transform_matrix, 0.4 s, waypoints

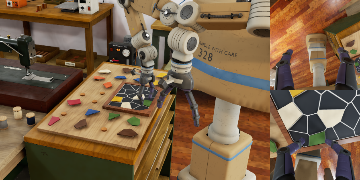R 19 -430 54, 0 0 -100, -98 -20 0, 57, tips 0 -37 146, 0 37 146. L 346 18 304, 0 0 -100, 0 -100 0, 126, tips 0 75 146, 0 -74 147. Base. Camera 1090 588 853, -62 -64 -45, -72 69 1
right matrix: 0.205 -0.979 0.005 0.019 -0.979 -0.205 -0.002 -0.430 0.003 -0.004 -1.000 0.054; gripper: 0.057; thumb: 0.000 -0.037 0.146; index: 0.000 0.037 0.146
left matrix: 1.000 0.000 -0.002 0.346 0.000 -1.000 0.002 0.018 -0.002 -0.002 -1.000 0.304; gripper: 0.126; thumb: 0.000 0.075 0.146; index: 0.000 -0.074 0.147
base: 0.000 0.000 0.000

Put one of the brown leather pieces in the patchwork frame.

right matrix: -0.244 -0.970 0.003 0.110 -0.970 0.244 0.000 -0.448 -0.001 -0.003 -1.000 0.068
left matrix: 1.000 0.000 -0.001 0.346 0.000 -1.000 0.001 0.018 -0.001 -0.001 -1.000 0.303
